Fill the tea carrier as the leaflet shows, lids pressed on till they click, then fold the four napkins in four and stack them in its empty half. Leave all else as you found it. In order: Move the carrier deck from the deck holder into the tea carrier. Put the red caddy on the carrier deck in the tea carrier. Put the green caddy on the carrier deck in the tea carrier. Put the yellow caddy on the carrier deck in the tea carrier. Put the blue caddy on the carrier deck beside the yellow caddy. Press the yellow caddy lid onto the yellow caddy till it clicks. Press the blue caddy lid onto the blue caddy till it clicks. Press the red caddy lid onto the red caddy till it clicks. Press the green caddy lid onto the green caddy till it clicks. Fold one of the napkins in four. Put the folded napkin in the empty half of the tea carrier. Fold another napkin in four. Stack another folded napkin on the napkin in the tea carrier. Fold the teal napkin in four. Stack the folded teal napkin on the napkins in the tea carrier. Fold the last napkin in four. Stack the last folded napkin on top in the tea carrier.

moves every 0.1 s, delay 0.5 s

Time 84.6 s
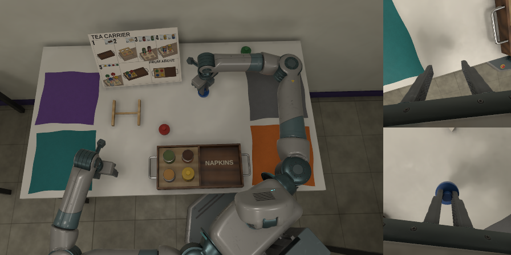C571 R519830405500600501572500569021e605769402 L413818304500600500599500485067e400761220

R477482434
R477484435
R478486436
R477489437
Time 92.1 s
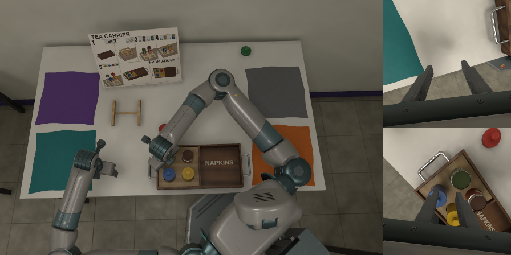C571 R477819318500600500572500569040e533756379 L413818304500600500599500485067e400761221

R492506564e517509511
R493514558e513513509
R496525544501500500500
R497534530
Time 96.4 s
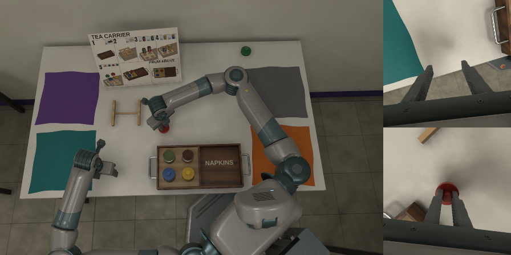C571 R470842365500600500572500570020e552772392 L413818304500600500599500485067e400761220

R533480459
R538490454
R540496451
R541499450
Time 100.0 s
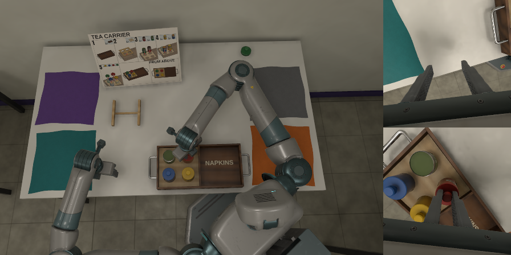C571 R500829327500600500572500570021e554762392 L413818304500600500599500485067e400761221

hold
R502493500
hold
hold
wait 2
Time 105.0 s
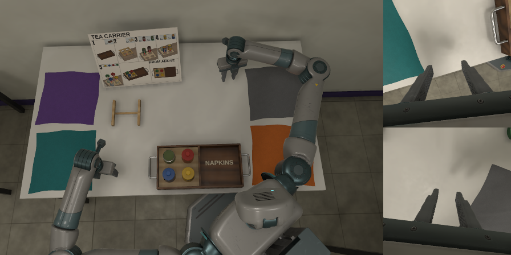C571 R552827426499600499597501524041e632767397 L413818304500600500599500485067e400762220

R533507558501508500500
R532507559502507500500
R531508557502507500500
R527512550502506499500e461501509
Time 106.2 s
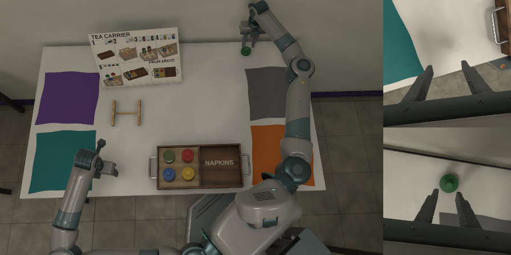C571 R581837478499600499600501502041e617770401 L413818304500600500599500485067e400762220

R500498498
hold
hold
hold
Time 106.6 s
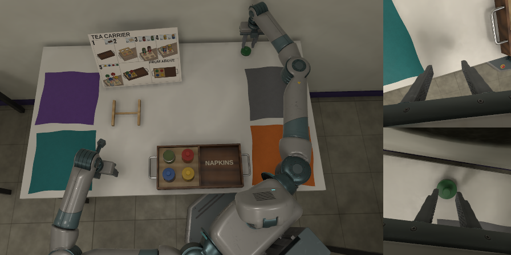C571 R582842480500600499600500502041e615772402 L413818304500600500599500485067e400762220

hold
R499498498
R499498497
hold
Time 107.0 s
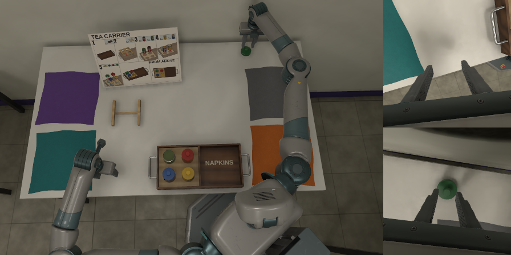C571 R582842480500600500600500502041e615772401 L413818304500600500599500485067e400762220

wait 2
R500504498
R500510498
R500516499
R500518499500500500497
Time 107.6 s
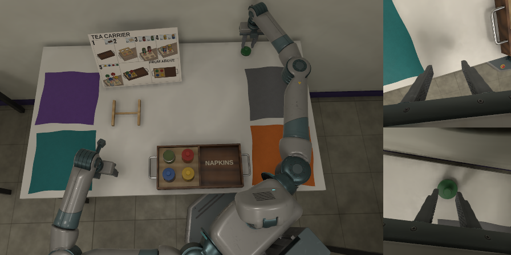C571 R582841480500600500600500502041e616772401 L413818304500600500599500485067e400762220

R500519499
R500517498
R501511498
hold
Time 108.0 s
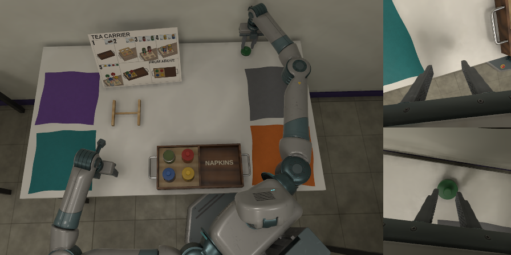C571 R582843480500600500600500502041e616773401 L413818304500600500599500485067e400762220

hold
hold
hold
hold
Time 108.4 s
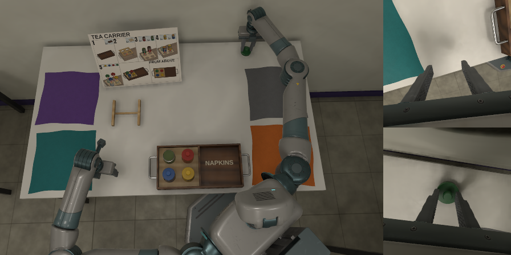C571 R581850480500600500600500502038e615776401 L413818304500600500599500485067e400762220

hold
R500499499500500500462
hold
hold
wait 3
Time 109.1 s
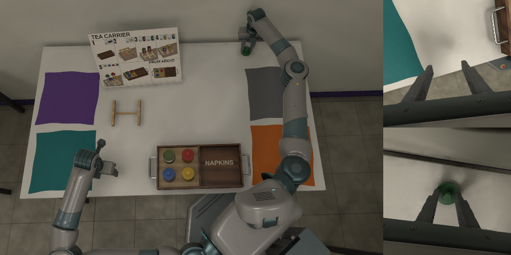C571 R582851480500600500600500502037e615777401 L413818304500600500599500485067e400762220

R500489498
R500478496
R498465492
R494458485500499500500
R484461473500497500500e520483496
R475468459500494500500e524486495
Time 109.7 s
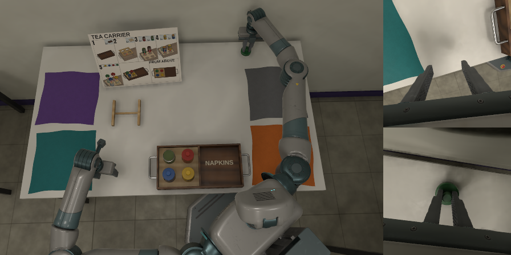C571 R582851480500600500600500502021e615777401 L413818304500600500599500485067e400762220

R467477449500492500500e525490494
R464484442499492500500e520494495
R462487440499492501500e515495496
R460488439499492501500
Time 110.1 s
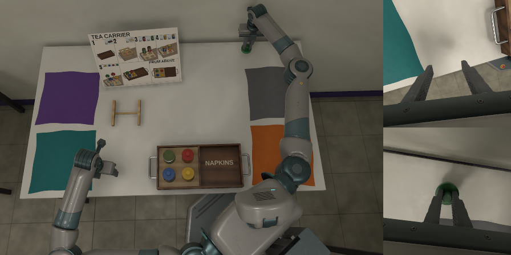C571 R580840478500600500600500503021e618773401 L413818304500600500599500485067e400762220

R460489438499491501500
R460488438499491500500
R460488438499491500500
R460489439499491500500
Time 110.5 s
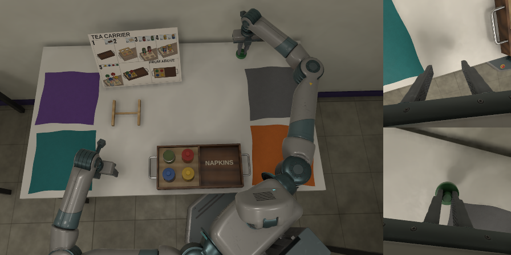C571 R570833463500600501599500511021e627769399 L413818304500600500599500485067e400761220

R460489439499491500500e484494504
R460489439499491500500
R460489439499491500500
R460489439499492500500
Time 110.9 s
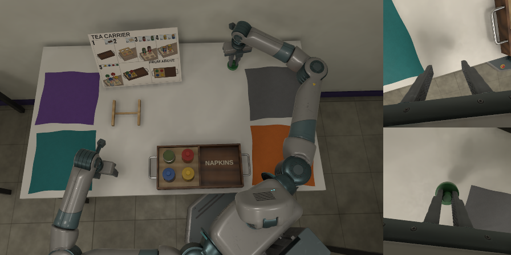C571 R557830444500600501598500520021e630768398 L413818304500600500599500485067e400762221

R460489439499492500500
R460488440499491500500
R461489439499491500500e461491505
R461489440499491501500
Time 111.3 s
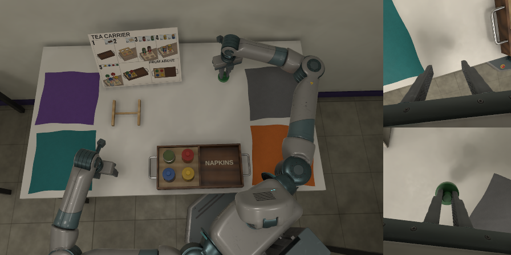C571 R544826425500600501596500530021e626767399 L413818304500600500599500485067e400761221

R461489440499492501500
R461489440499492500500
R461489440499491500500
R461490440499491500500
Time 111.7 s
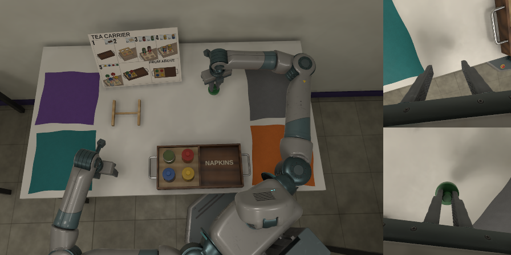C571 R531823406500600501592500538021e617765401 L413818304500600500599500485067e400761221

R462491440500491500500
R462492441500492501500e443489492
R463493442500492501500
R464495442499492501500
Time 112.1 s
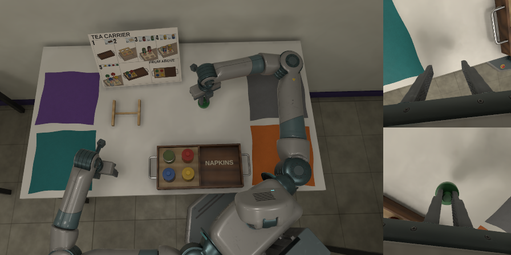C571 R518820387500600500588500547021e603762402 L413818304500600500599500485067e400761221

R464496443499493500500
R465497444499493500500
R465498444500493500500
R465499444500493501500
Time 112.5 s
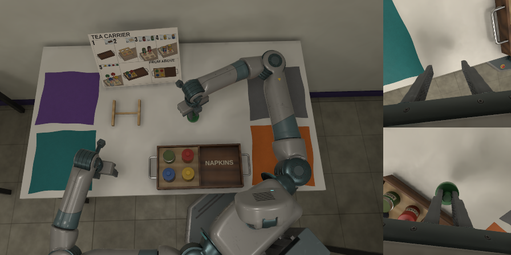C571 R505817368500600500583500555021e585759401 L413818304500600500599500485067e400761221

R465499444500493501500
R467500446500493501500
R474506456
R481514468499496501500
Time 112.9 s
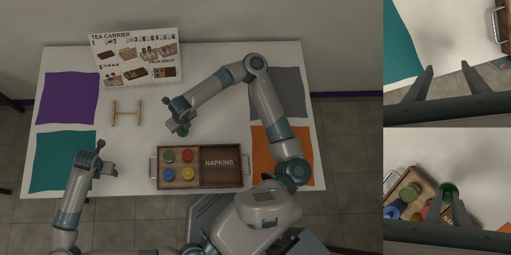C571 R493816350500600500579500562021e566756396 L413818304500600500599500485067e400761220

R490519482
R496520492
R500514497
hold
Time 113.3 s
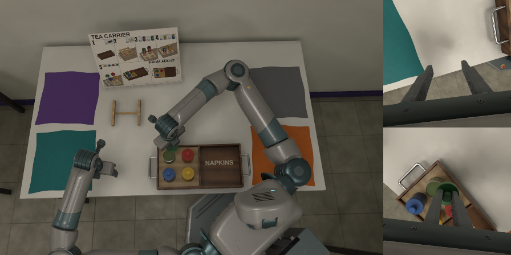C571 R481816332500600500574500568021e548755388 L413818304500600500599500485067e400761220

hold
hold
hold
hold
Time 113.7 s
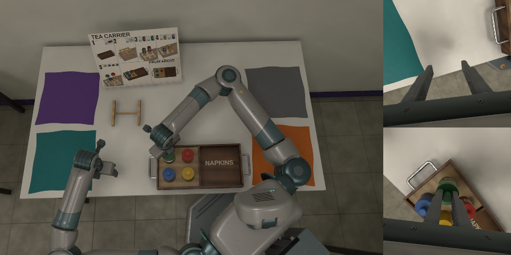C571 R477822326500600499572501570021e540758384 L413818304500600500599500485067e400761221

hold
hold
R502500501
R503500502
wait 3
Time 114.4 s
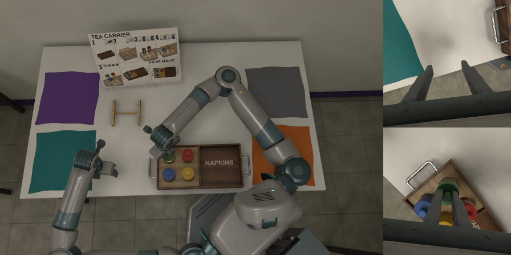C571 R477823326500600499572501570021e540760384 L413818304500600500599500485067e400761221

hold
R501503499
R501507499
R501509499e498504499
R502509500
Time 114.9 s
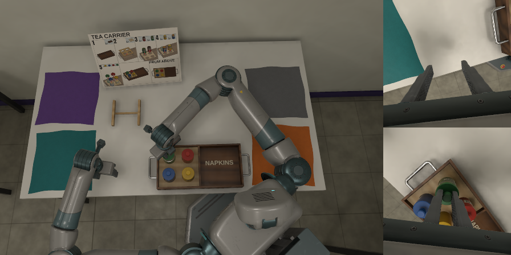C571 R478824327500600499572501570021e541760385 L413818304500600500599500485067e400761221

R502508500
R502507500
R501509500
R501511500501500500500
R501509500
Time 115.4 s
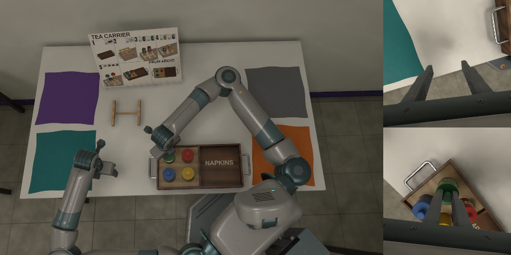C571 R478826326500600499572501570021e540761385 L413818304500600500599500485067e400761221

R501508500
R501510500
R501512500
R501512500
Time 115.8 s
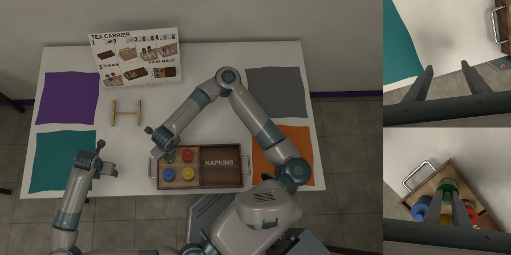C571 R478829327500600499572501570021e541762385 L413818304500600500599500485067e400761221

hold
hold
R501507500
R501502500
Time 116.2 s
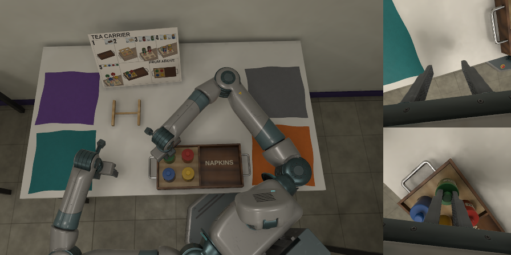C571 R478829326500600500572500570021e540763384 L413818304500600500599500485067e400761221

R501497500
R501493500
R502492500
hold
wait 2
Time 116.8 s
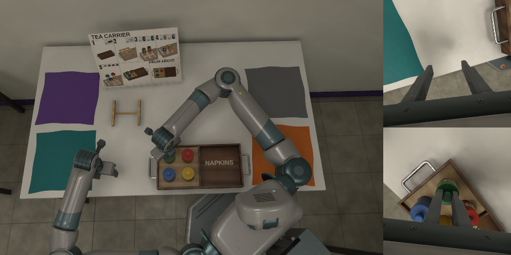C571 R478829326500600500572500570021e540763384 L413818304500600500599500485067e400761221

hold
hold
R501501500
R501503499
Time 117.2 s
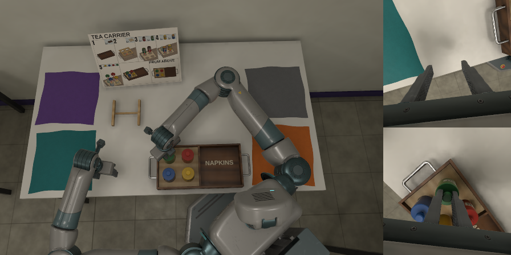C571 R478828327500600500572500570021e540762384 L413818304500600500599500485067e400761221

R501505499
R501505500
R501504500
hold
hold
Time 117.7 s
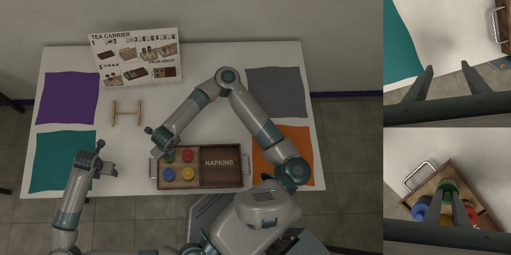C571 R478827327500600500572500570021e540762385 L413818304500600500599500485067e400761221

R501500500500500500523
R501499500
hold
hold
